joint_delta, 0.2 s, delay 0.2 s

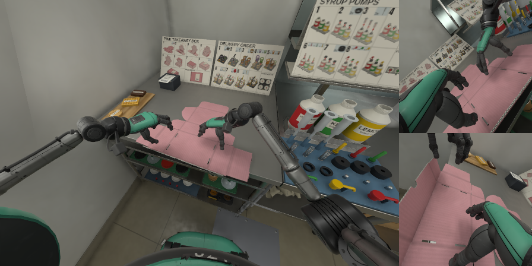R joints 38 15 -34 94 52 -79 -15, 488 15 62, -13 9 -99, 54 84 1, 96, tips 15 -12 123, 21 106 124, 4 106 125, -13 106 122, -28 103 103. L joints -4 65 -2 127 73 -35 -11, 449 204 125, 30 -27 -92, -70 59 -40, 59, tips 15 -10 124, 24 -84 126, 6 -84 125, -10 -40 66, -22 -39 60. Torso joints 274. Base. Head 7 42. Camera 118 17 508, 67 8 -73, 12 -99 -1

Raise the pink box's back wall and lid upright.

R482520580507544459613500t500499500i500500500m500500500r500501500l500501499 L667462388423445391563499t500500500i500500500m501500500r501500499l501500499 B500500500
